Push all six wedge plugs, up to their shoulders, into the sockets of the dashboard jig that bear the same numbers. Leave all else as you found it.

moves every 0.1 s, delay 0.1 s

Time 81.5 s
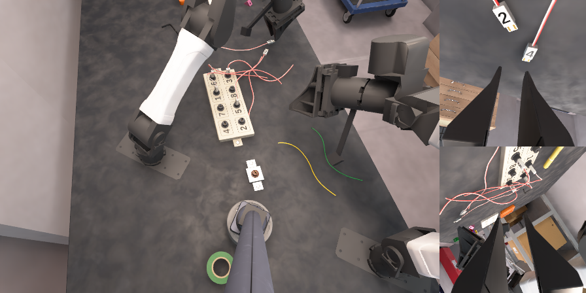C564 R543616333439554558421458456024 L546640420540590519453502588024

hold
hold
hold
L502517499499499501500
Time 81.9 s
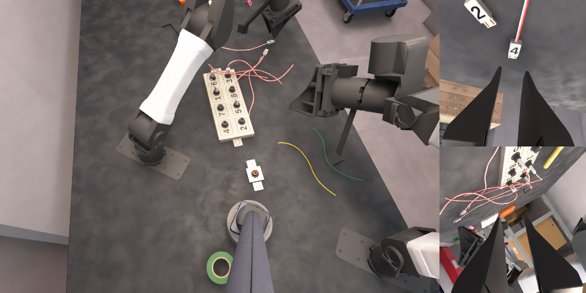C564 R543616333439554558421458456024 L546641424542589520456501590024

L503527499498497502500
L500529498
L500522497
L500517497
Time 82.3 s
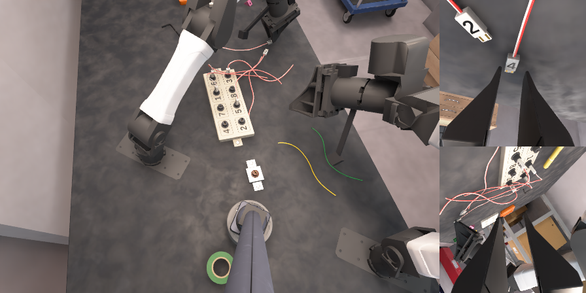C564 R543616333439554558421458456024 L546646424540589520454501589024

L500514498
L500514497
L500514497
L500515498498500501500
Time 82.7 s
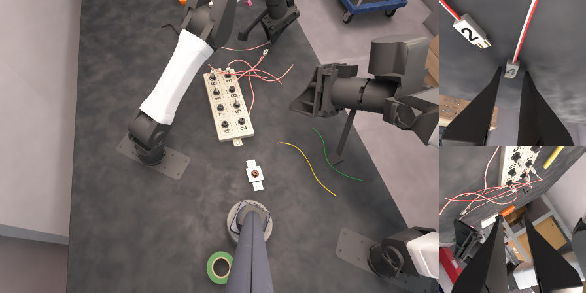C564 R543616333439554558421458456024 L546648424541589520454501589024

hold
L500514497
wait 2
L503507497499501501500
L505501497499502501500
L505500498499502500500
hold
L503507499
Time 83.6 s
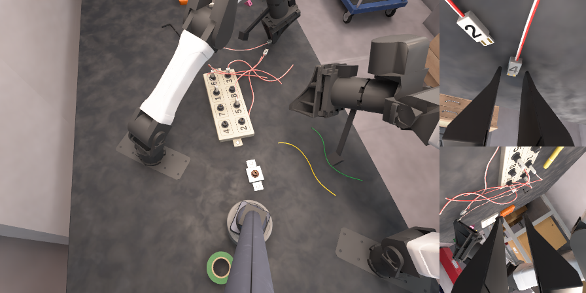C564 R543616333439554558421458456024 L547647423540589519454501589024

L502511499499501501500
L500515498
L499516498498500501500
L500516497
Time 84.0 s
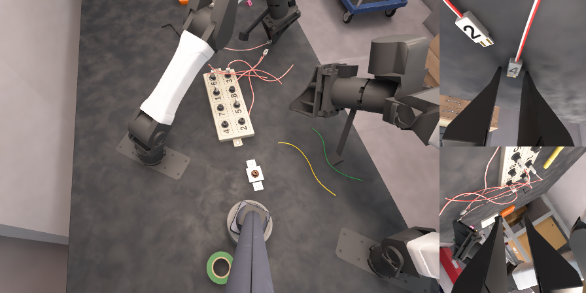C564 R543616333439554558421458456024 L547648424541589519454501589024

hold
L499516498
hold
R501501497499499499496 L500516497498500502476
R501500500500499498500
R502499504501499497500
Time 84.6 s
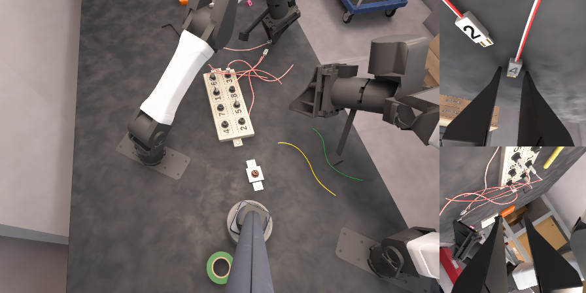C564 R543616333439554558421458455024 L547648424541589520454501589024

R502498512503499494500
R502498518505498491500 L499515498
R503498522506498489500 L500513498499500501500
R503498522506497488500 L500508498
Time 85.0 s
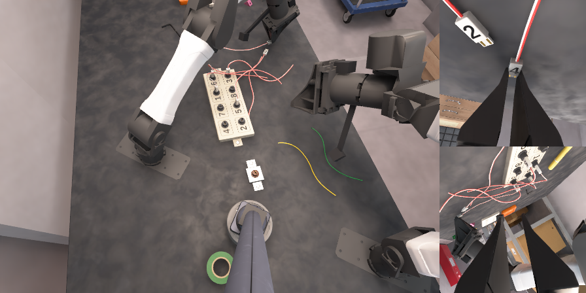C564 R544616337442557559419466453020 L547648424541589520454501589010

R502499522506497488500 L500499499500500500500
R502500522506497488500 L500488499501500499500
R502500522505497487500 L500478496500498497500
R502499522505497487500 L499469490497496495500
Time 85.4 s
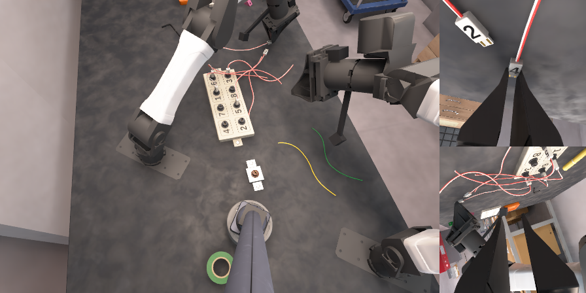C564 R545615345449560562417483448020 L547647424541589520454501589010

R501499523505497487500 L498469479489490492500
R502500523505496487500 L495473469480485491500
R501501523505496486500 L492480461473480491500
R502501522505496486500 L490484457468477493500
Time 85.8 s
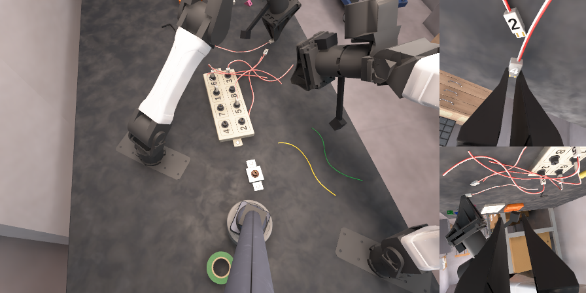C564 R546615353456563564417498444020 L546641418545588514447513584010

R501502522504496486500 L490484456466476495500
R502501521504496486500 L491483457465476496500
R500501520504496487500 L492481459465477497500
R498500517503497489500 L493480462465477499500
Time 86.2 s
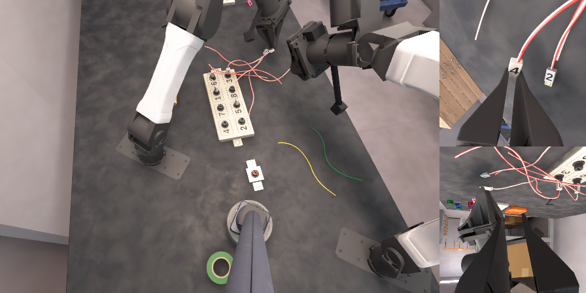C564 R547615362465566567422519440020 L543636400552585488427551545010

R495499515501498492500 L494480466465477500500
R493498513 L494481470465478502500
R492498511500499498500 L495480474465478503500
R492498509 L496477478465478504500
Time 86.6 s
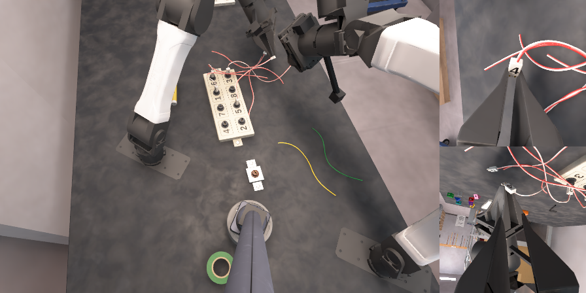C564 R546614368470567568426529439020 L540631386558574466420559494010

R491498509 L496474482465479504500
R490498509 L496472486468480503500
R490499509 L497475490475484502500
R490501508 L497480493483489501500
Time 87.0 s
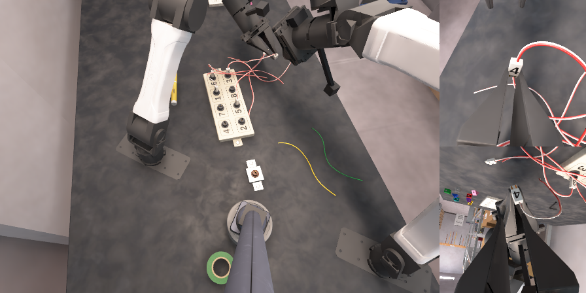C564 R543612371470567568427529439020 L539623379565559452425540448010

R492502506499501499500 L499487497491494500500
R494503504
R496502502 L499494500
L499494500499499499500
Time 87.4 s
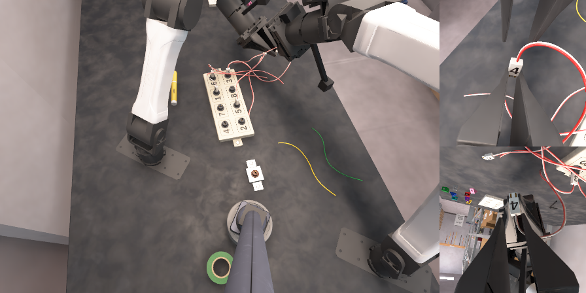C564 R540612374470567568427530439020 L539619377569552450430530436010

hold
hold
R497508504498500500500
R495512508498500501500
R493513510
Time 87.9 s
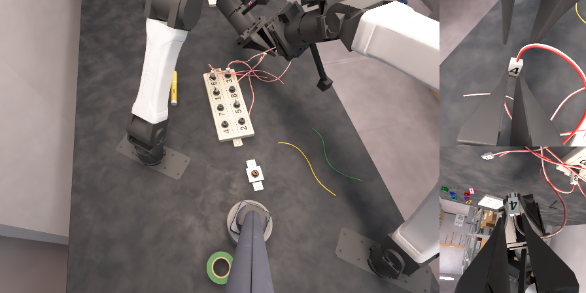C564 R539612374470567568427529439020 L539619377569552449430530435010

R492509510499500501500
R494505509
R497502505500500501500
hold
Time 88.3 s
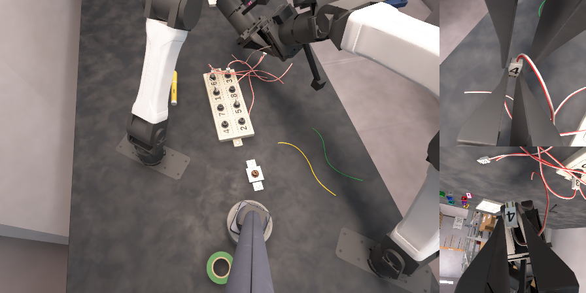C564 R537616377470568567427528438020 L539619377569552449430530435010

hold
R498502502500500501480
hold
hold
R497502502
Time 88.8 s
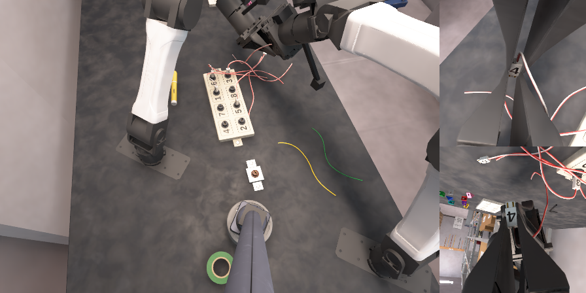C564 R538616377470568567427528438010 L539619377569552449430530435010

hold
hold
L499494500499499499514
hold
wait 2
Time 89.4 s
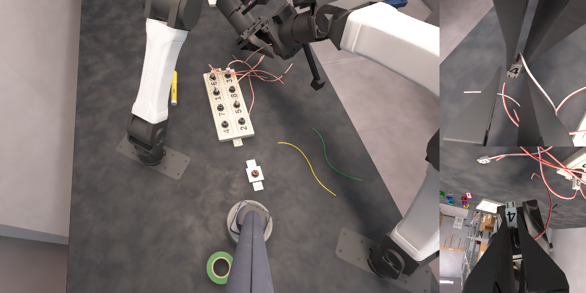C564 R538616377470568567427528438010 L538619377569552449430529435024

L499495501
L498496503
R495502500500498501500 L495498507500500500500
R492503497499495500500 L492501513
R485506490497489498500 L490505515
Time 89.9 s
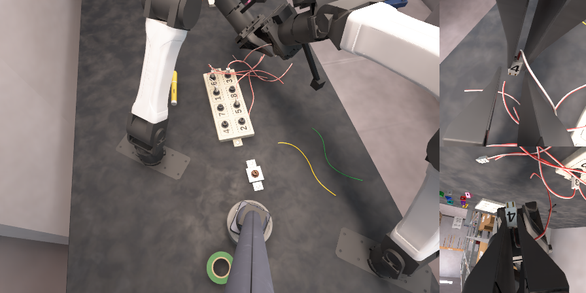C564 R537616377469568566427528437010 L537619379569552449430530435024

R474510479495481495500 L490509513
R464511469494473494500 L493508509
R459510462494468494500 L496506505
R458508457495465495500
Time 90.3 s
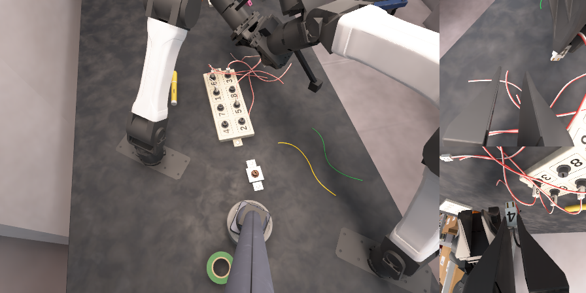C564 R529618370459573555444528422010 L535620382569552449430530435024

R459506454495464495500
R461506453495465497500
R463508452495466498500
R468513456495470499500
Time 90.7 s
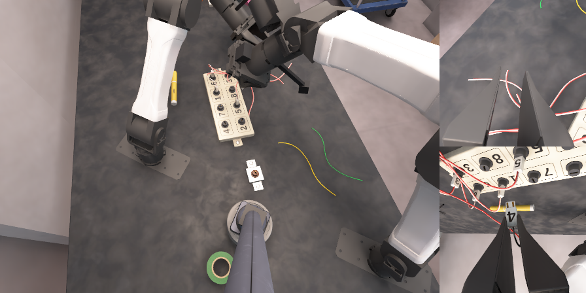C564 R514621353444579527487524404010 L534620383569552449430530435024

R475518465495476499500
R483523476496484499500
R490529486497491499500
R495530491
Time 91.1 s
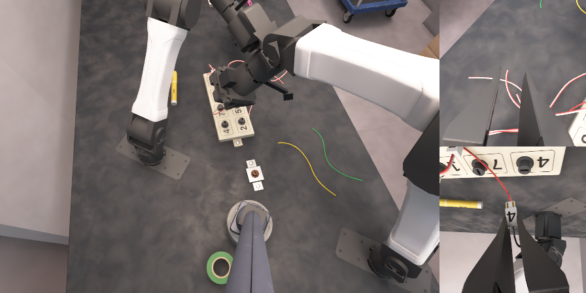C564 R504627339440580503521519404010 L534620383569552449430530435024

R498527494
R498520495498498500500
R498514496
hold
